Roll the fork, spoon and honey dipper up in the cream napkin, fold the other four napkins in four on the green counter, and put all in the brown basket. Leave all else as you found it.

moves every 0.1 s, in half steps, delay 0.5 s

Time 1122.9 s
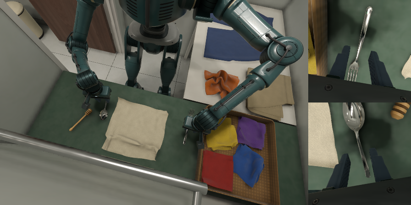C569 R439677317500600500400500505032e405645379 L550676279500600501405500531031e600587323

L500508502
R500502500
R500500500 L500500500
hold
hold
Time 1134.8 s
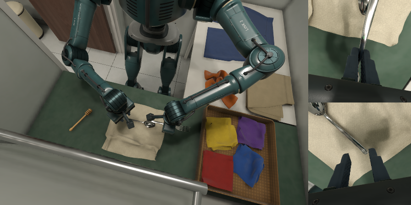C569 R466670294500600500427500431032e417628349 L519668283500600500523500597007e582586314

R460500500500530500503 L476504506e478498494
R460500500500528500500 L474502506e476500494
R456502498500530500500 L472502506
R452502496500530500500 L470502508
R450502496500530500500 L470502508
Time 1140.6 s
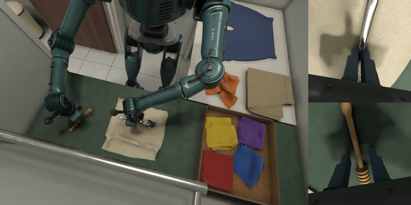C569 R410684296500600500422500562032e397634370 L481683292500600500523500597007e547599312

R500510500
R500510500
R500508500
R500506500
R500504500
hold
R500502498
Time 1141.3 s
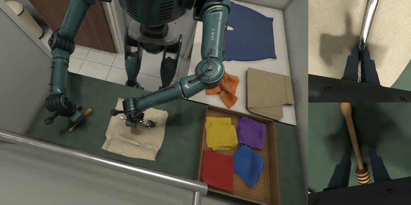C569 R410686296500600500422500562032e398634370 L481683292500600500523500597007e547599312

hold
hold
R500498500500500500468 L500500502500500500517
hold
hold
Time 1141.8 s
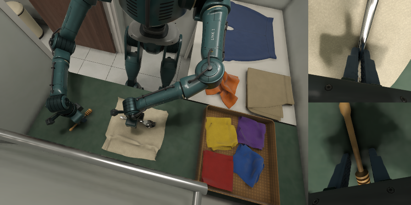C569 R410687296500600500422500562032e398634370 L481683292500600500523500597007e547599312

hold
hold
hold
hold
hold
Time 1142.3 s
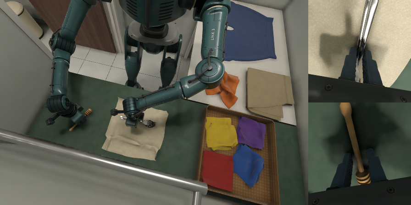C569 R410687296500600500422500562017e398634370 L481683292500600500523500597021e547599312

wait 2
R500490502 L500490498500500500503
R502480502 L500480498500500500505
R504468500500500498500 L500470498
R506464500 L500466500
R506468502500492500500 L502472500
R508476502500484500500 L504480500500500500504
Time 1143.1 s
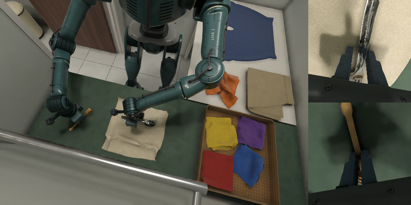C569 R410687296500600500422500562007e398634370 L481683292500600500523500597027e547598311

R514482502500478500500 L508484500
R518486502500472500500 L512488500
R522486502500470500500 L518490500502502500500
R526488500500470500500 L522490502502502500504
R530488500500470500500 L526490502
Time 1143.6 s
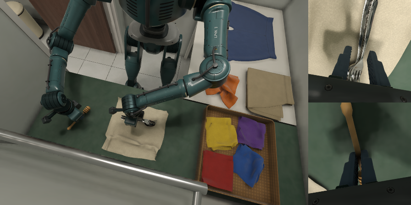C569 R412678297500600500418500557007e396632369 L481675292500600500523500597033e550594311

R534488500500468500500 L528490502
R534490500500470500500 L530492502500502500500
R536492500500470500500 L532494502500502500503e532486500
R538492500500470500500 L532494502
R538492500500470500500 L532494504
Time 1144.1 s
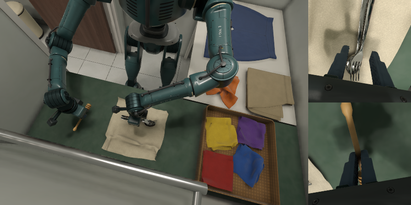C569 R418675297500600500406500533007e397631368 L486672292500600501523500597037e555592310

R538494500500470500500 L532496504500502500500
R538496500500468500500 L530498504500502500504
R538498500500470500500 L528498504
R536498498500470500500 L526498504
R534498498500470500500 L524500502500502500500
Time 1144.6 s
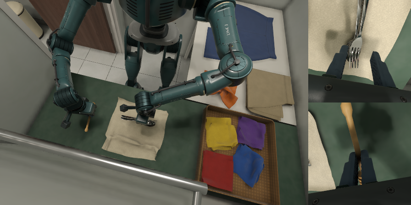C569 R428672297500600500400500505007e399631364 L495670293500600500524500597040e564589310

R534500500500470500500 L522500502
R534502500500470500500 L522500504
R536500500500470500500 L522502504
R538500500500470500500 L522502504
R536500500498470500500 L524502504500502500500
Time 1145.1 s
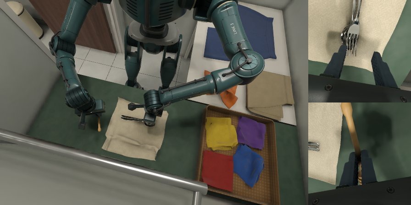C569 R438672297500600500403500475007e402630361 L502669294500600500526500597044e571589311

R536502500498468500500 L522502504
R538502500500470500500 L522502502e516490504
R538502500500470500500 L522502504e514494504
R538502498500470500500 L522502504502502500500e520496506
R536502498500470500500 L520502506
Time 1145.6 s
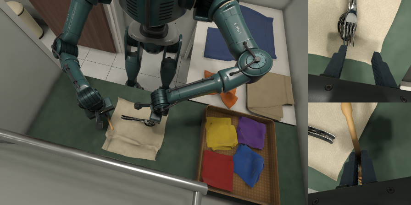C569 R448672297500600500414500449007e406630357 L509670295500600500527500596044e577588312

R536502500500470500500 L518502504
R534502500500470500500 L516502504
R536504498500470500500 L514504506500502500503
R534504498500470500500 L512504506
R534504498500470500500 L510504504
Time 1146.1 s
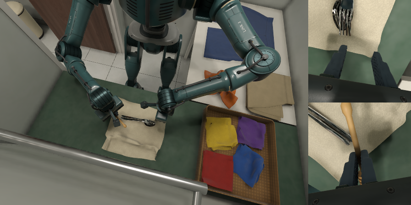C569 R458673296500600500432500426007e411630353 L514670296499600501528500596044e582587314

R532504496498470500500 L508502504
R530506496500472500500 L506502506
R524512498500476500500 L504504506
R520516498500480500500 L502504504
R514514498500486500500 L500502504
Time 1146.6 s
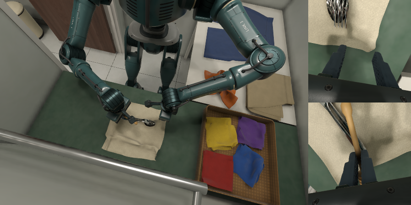C569 R468673296500600500456500410007e416628349 L518671297499600501529500596047e585587315

R510510498500492500500
R506506498
hold
hold
hold
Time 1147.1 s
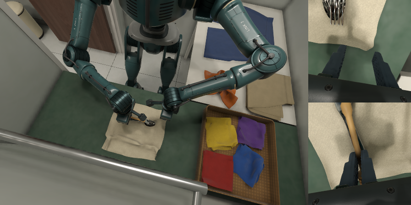C569 R474677295500600500476500403007e421628347 L519672298500600501529500596047e586587315

R500504500
R502508500
R506512500
R506516500
R504516500
R504514500498500500500
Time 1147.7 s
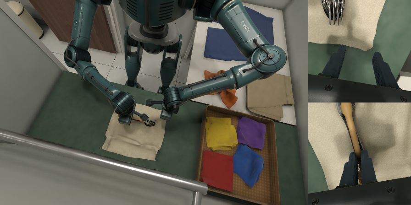C569 R475678295500600500477500403007e421628347 L519672298500600501529500596047e586587315

R504510500
R504508500
hold
hold
hold
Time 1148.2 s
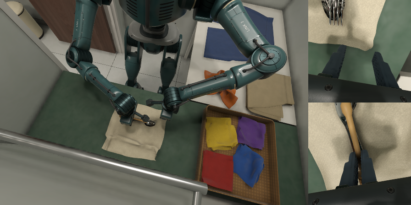C569 R476681295500600500477500403007e423629347 L519672298500600501529500596047e586587315

hold
R500502500
hold
R500504500
R500504500
R500504500
hold
R500504500
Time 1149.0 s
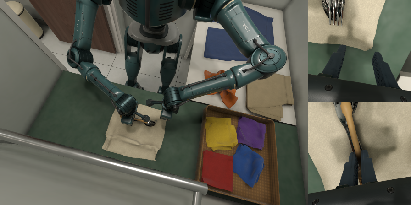C569 R476683295500600499477500403007e423630348 L519672298500600501529500596047e586587315

hold
R500504500
R500500500
hold
hold
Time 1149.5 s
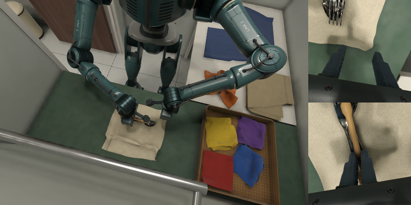C569 R476683295500600499477499403007e423630348 L519672298500600501529500596047e586587315

hold
hold
hold
R498500500500500502511
hold
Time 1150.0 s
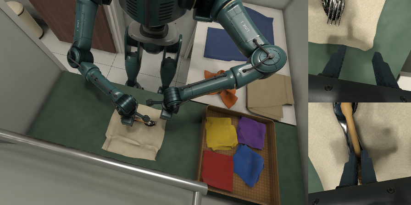C569 R477683295501600499477499403007e423630348 L519672298500600501529500596047e586587315

hold
hold
hold
hold
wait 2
R500492500
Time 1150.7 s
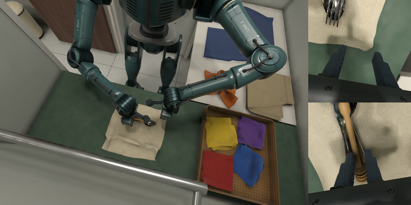C569 R476684295500600499477499403018e423630348 L519672298500600501529500596047e586587315

R500484500502498500504
R500478498
R502474500500500498506
R500474502
R496478506502500500509
R482482520502502500500
R470484538500504500508
R460488552500504500500
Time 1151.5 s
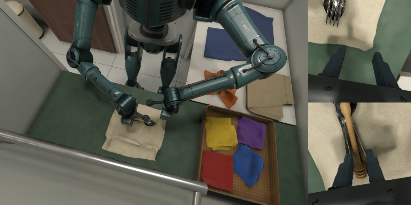C569 R476680295500600500478500402026e423629347 L519672298500600501529500596047e586587315

R459492556500504500500
R462502550502504500500
R470510544502504500503
R478518536500504500500
R484522528500504500500
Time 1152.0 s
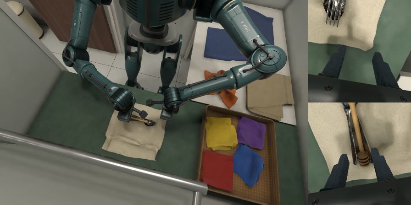C569 R472674301501600500476500403043e415630351 L519672298500600501529500596047e586587315

R488522522
R492516514
R496510506
R500504502
R500500500500502500500
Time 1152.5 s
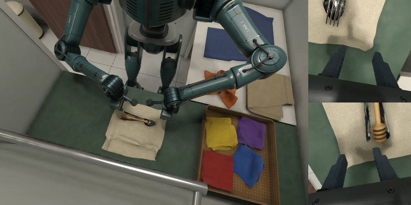C569 R463676313501600500472500404046e405633360 L519672298499600501529500596047e586587315

hold
hold
R500504502 L498508502500500500497
R498508504500500500495 L496516506500500500494
R498510506 L496524508
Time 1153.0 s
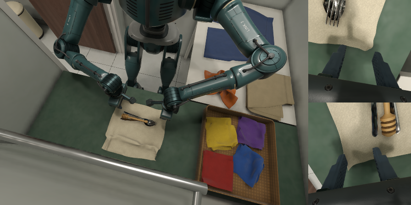C569 R462679315501600500472500404046e404633362 L519672298500600501529500596047e586587315

R498512508500500502497 L494528506498502500497
R498514508 L496530506
R498514504 L496526506
R498514502 L498524502
R498514502 L500522502
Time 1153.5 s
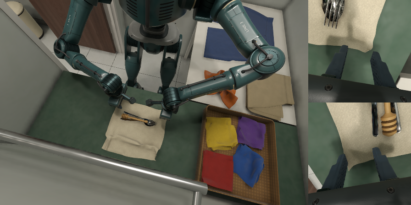C569 R462680316501600500471500404041e404634363 L518674299500600501529499596041e585589315

R498512502 L500518500500500498500
R500512502 L500514500
R500510502 L500512502
L500508502
R500502500
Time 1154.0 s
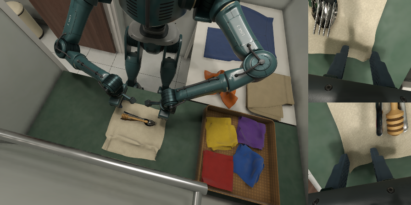C569 R461684317500600500471500404038e404635364 L517682300500600500529500596038e583593315

hold
hold
hold
R500500500 L500500498
R500502500 L498504498
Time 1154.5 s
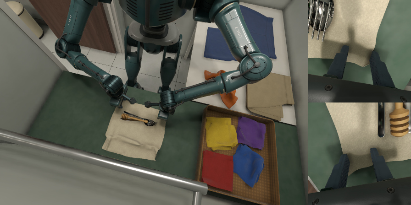C569 R461686318500600500471500404038e404636365 L517685301500600500529500596038e582595315

R500506502 L498506498
R500506502 L498506498
R498506500 L498506498
R498506500 L500506500
R500504500
hold
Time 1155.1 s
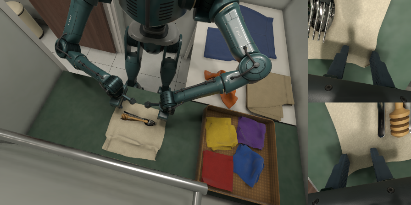C569 R461687318500600500471500404038e404636365 L517686300500600500529500596038e582595315

R500500500 L500500500
hold
hold
hold
hold
hold
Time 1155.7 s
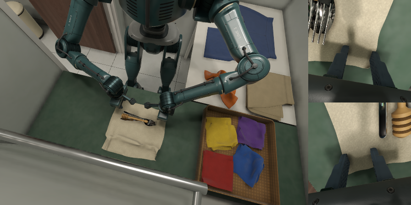C569 R461688318500600500471500404038e404636365 L517687300500600500529500596038e581596315

hold
R500502500 L500504500
R500504500 L500506500
R500506500
L500508500
hold
R500506500500500500494 L500506500500500500494
R500506498
R498504496500500500496 L500506498502500500492
L500506496
R498506496500500500495 L500506496500500500497
R498506496 L500506496
R498504496500500500496 L500506498500500500495
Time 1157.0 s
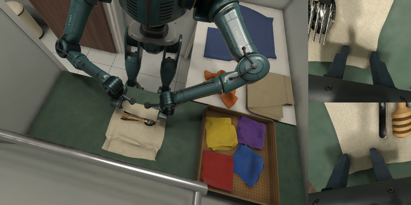C569 R461688318500600500471500404032e404636365 L517687300500600499529501596032e581596315

R498506494 L500506496
R498506494500500500495 L500506496502500500496
hold
R498504496500500500496 L500506496500500500495
hold
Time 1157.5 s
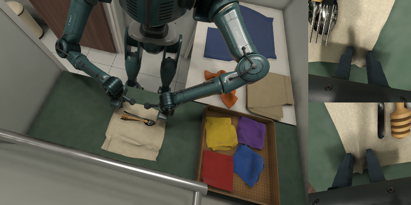C569 R461688317500600501471501404020e404636365 L517687299500600499529501596020e581596315

R498506496500500500495 L500506496500500500495
R498506494500500500495 L498506494500500500495
R498506492 L498506494
R498506494500500500495
hold
